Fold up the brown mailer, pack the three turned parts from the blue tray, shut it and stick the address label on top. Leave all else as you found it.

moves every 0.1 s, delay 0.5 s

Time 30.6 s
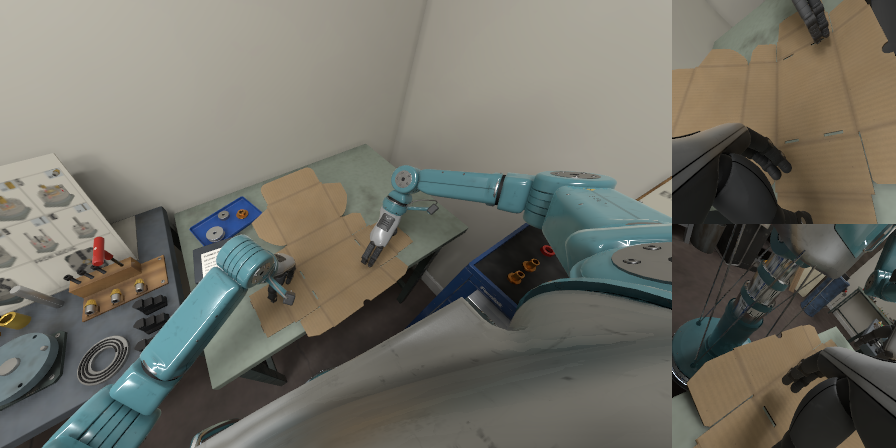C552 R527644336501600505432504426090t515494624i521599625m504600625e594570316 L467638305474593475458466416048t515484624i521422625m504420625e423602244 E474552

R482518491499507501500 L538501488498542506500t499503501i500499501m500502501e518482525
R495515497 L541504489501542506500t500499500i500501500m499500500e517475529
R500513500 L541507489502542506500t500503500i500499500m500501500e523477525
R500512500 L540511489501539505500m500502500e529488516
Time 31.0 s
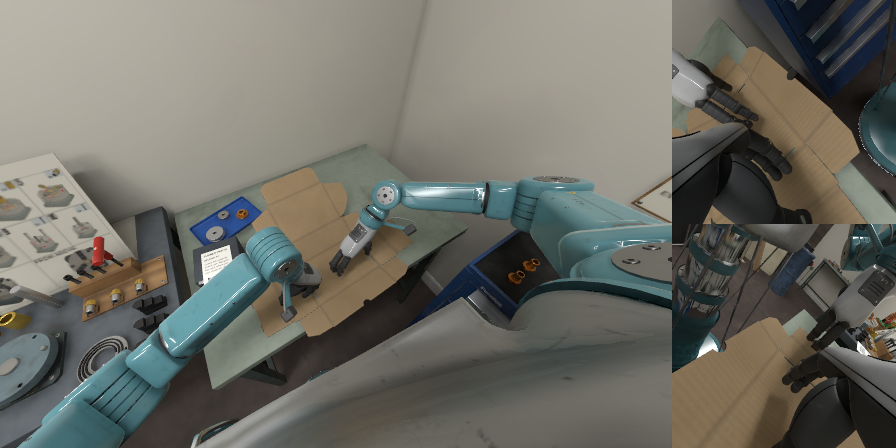C552 R508645326501600501416501445090t515494624i521599625m504600625e589574317 L478636299453587487423452457040t516479624i521426625m504422625e427596254 E474552

R501508500 L537521485501532504500t500502500e531505499
L530528484501523503500e529519486
Rm499502501 L517520489501512501500e517517486
L506507496
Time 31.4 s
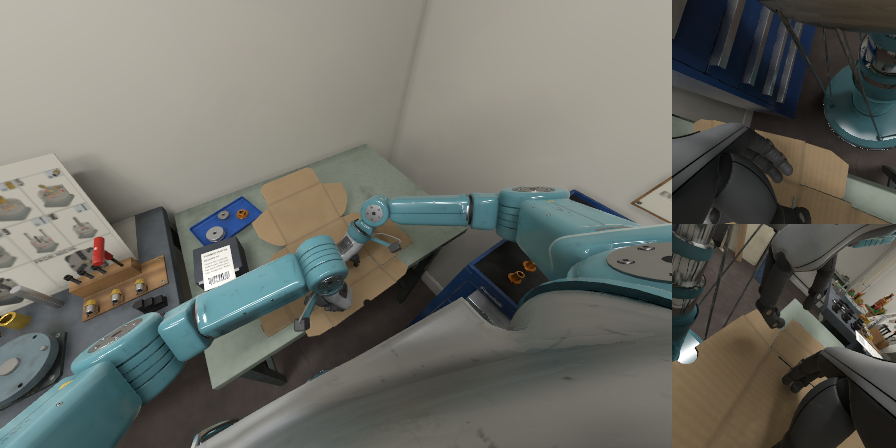C552 R503652324500600500413500451090t515494624i521599625m504599625e585578316 L494637295446582519418443508039t515479624i521426625m504423625e435588264 E474552

Rm499503501
L499500501
Rt500501501m499503502
Rm498504502
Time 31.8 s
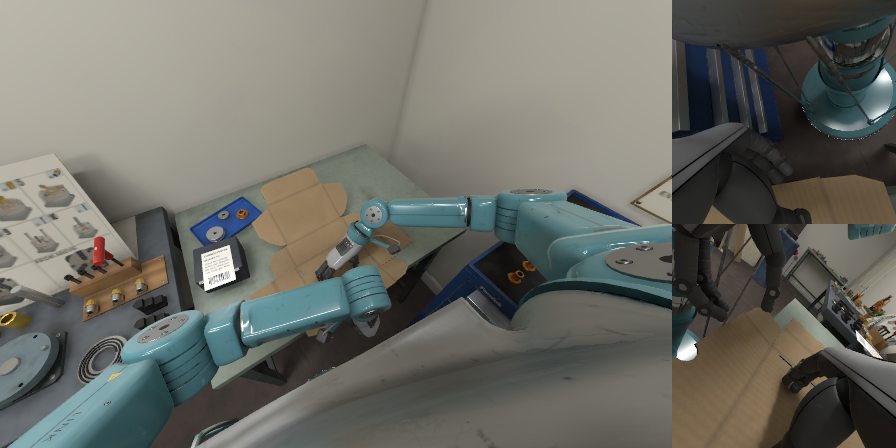C552 R503652324498600500413499451090t515494624i521599625m505598624e585579316 L506645290452579539428439534040t515481624i521426625m504425625e446592262 E474552

hold
L498500501
hold
Rm498505501
Rt501500499
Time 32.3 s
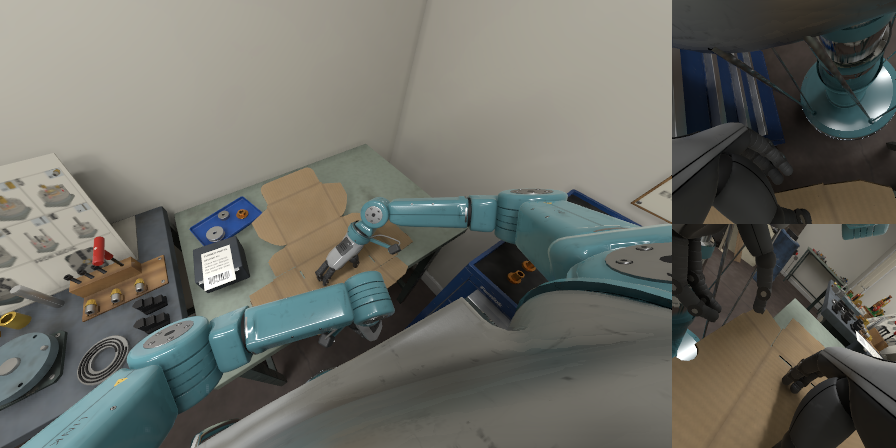C552 R503652324498600500413499451090t515494625i521599625m505598625e585579316 L507646290452579539428440534040t515481624i521426625m504426625e446592262 E474552

Rm498506501
hold
L499504500e500504496
Rm498506500 L497511497499501500500e500510489
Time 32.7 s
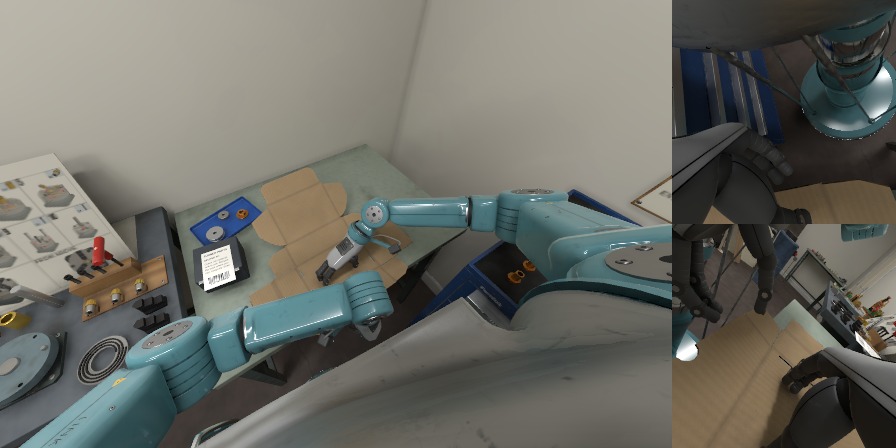C552 R503652324498600500413498451089t515495625i521599625m504598625e586579316 L506646290452579539428440534040t515481624i521426625m504426625e446592262 E474552

L494515500e499511488
Rm498506500 L493513505
L491508511
Rm498507500 L490503515
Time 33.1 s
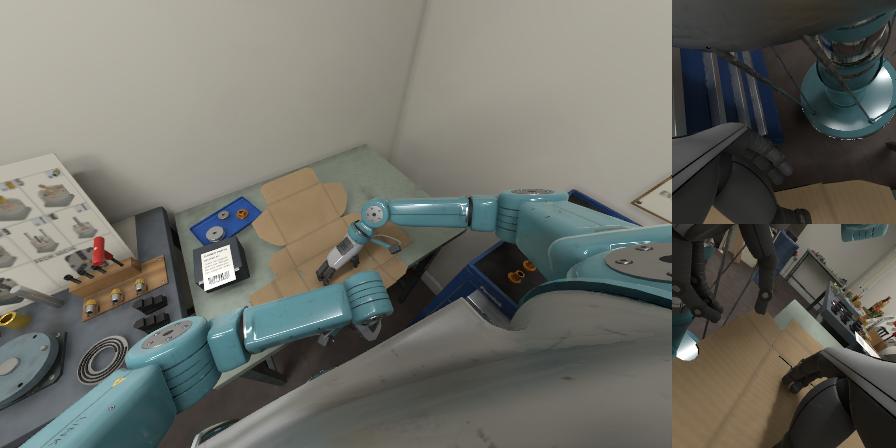C552 R503652324498600500413498450090t515494624i521599625m504598626e586579316 L506646290452579539428440534040t515481624i521426625m504426625e446593261 E474552

L490496514501498499500
Rt501500501 L493488510503495498500
L494483507504492497500e489496504
Rt501501501 L494481507505489496500e488495505
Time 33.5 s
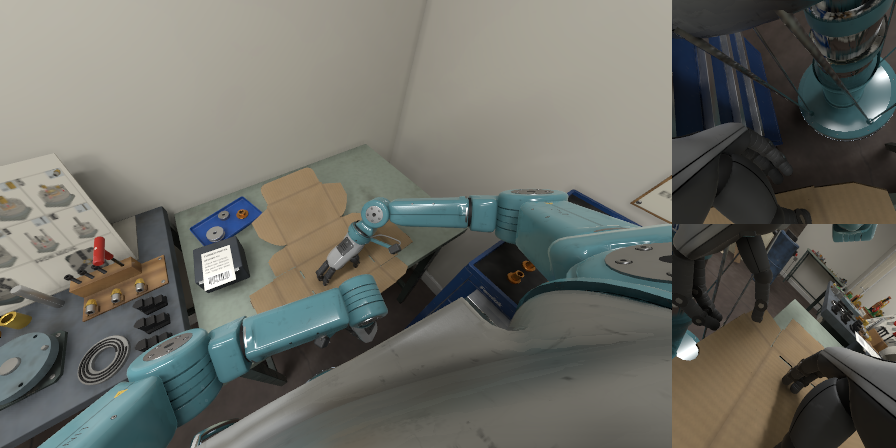C552 R503652324498600500413498451090t515494624i521599625m504598625e586579316 L504651291453579539428440535040t515481624i521426625m504426625e445595258 E474552

Rm499504501 L493482508504490497500
L493483510504492497500m500504499
Ri500499500m500501501 L492485513503494498500m499506498
Rt500504501i500496501m501497501 L491487515m499508498
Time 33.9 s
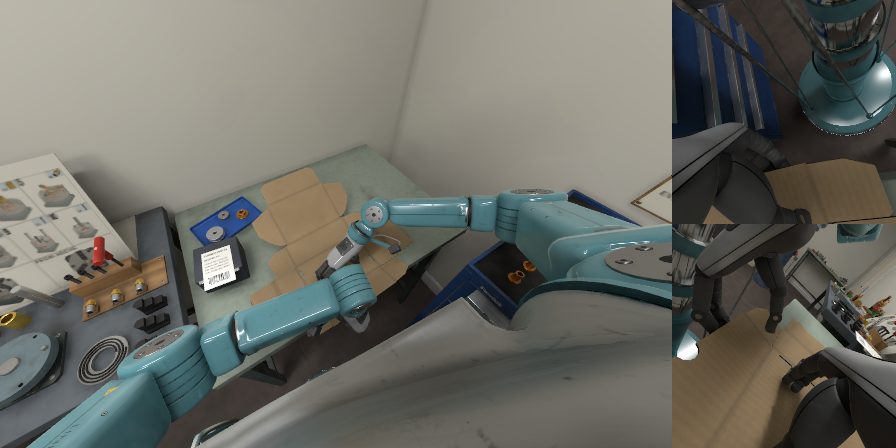C552 R503652324498600500413499451091t515494624i521599625m504601625e585579316 L500648296452579538426440531041t515481624i521426625m504425626e442594260 E474552

Rt500509501i500493501m501495500 L493491513m499508498
Rt500512502i500492502m501494501 Lm499509498
Ri500494501 L501500500m499510497
Rt500511502i500496501m501494501 L505505493
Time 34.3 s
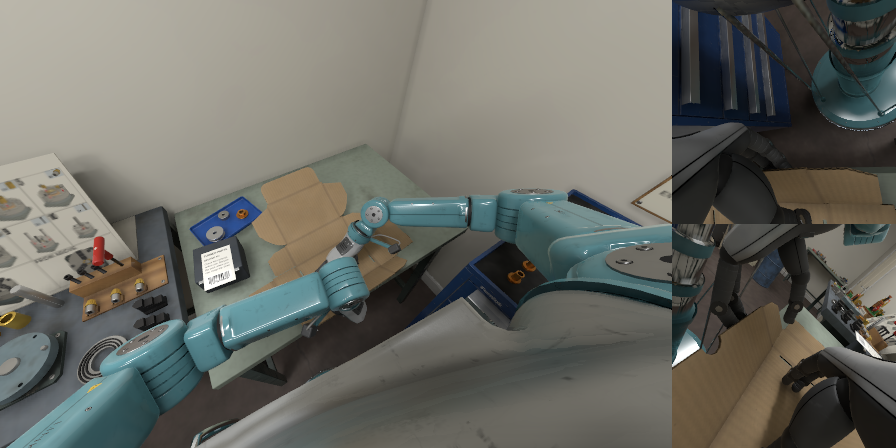C552 R503652324498600500413499451091t515495625i521599625m503602625e585579316 L498641298451579536420443518043t515481624i521426625m505420626e438592261 E474552

Rt500508501 L508509489m499509497
Rt500508501 L508512489m500507498
L506510492
Lm500503500
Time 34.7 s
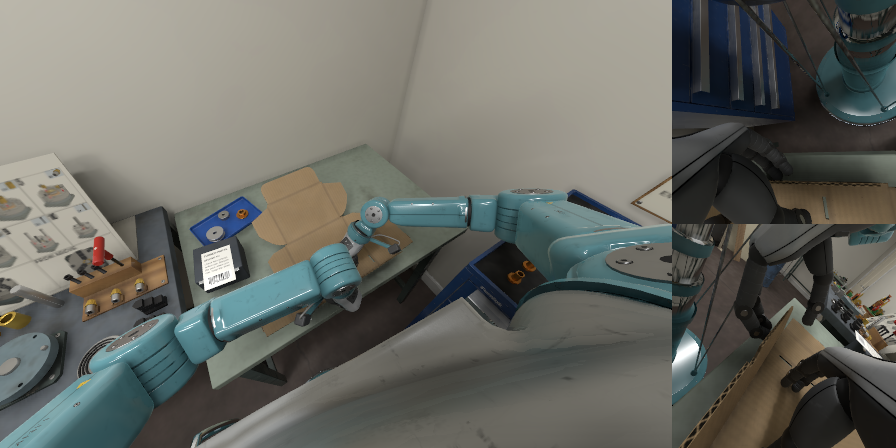C552 R503652324498600500413499451087t515496625i521595626m503601625e585579316 L496638302451579536420443516042t515481624i521426625m504422626e437591262 E474552

hold
Rt500506501i500498500m500496500 Lm500501501
Lm500500501
R502505501t500505501 L500501500m500499501
